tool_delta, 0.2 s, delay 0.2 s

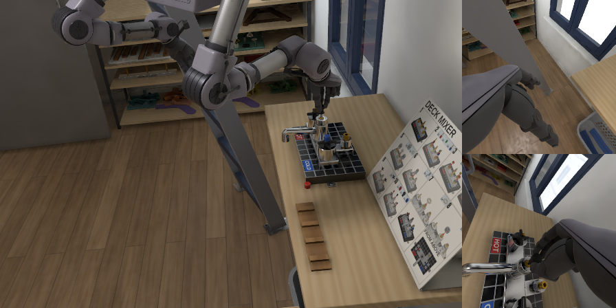R 212 680 1241, 1 100 1, 47 -1 88, 16, tips 15 31 124, 22 62 125, 5 61 125, -12 42 56, -28 40 51. L -181 649 1519, 42 84 -34, -10 -33 -94, 96, tips 15 12 123, 26 -105 124, 5 -106 125, -16 -106 122, -40 -102 103. Base. Camera 867, -5 56 83, 100 10 0

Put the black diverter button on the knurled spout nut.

R500501509500500500485t502520493i499488496m500491496r500500500l500500500 L500500500 B500500500
